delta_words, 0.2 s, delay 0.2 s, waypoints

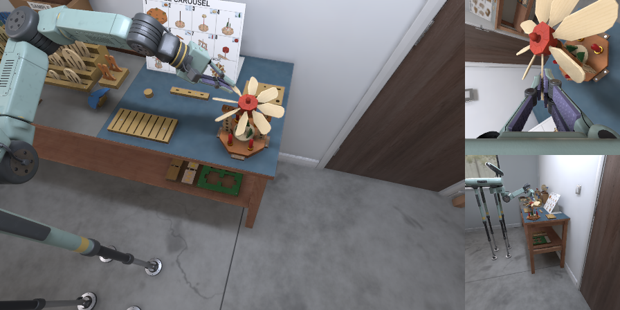R -11 481 524, 77 63 5, -59 74 -31, 2. Base. Camera 1541, 0 86 51, 100 0 0

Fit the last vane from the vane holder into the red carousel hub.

R right 1 tipnear 1 cw 1 close 2 B500500500
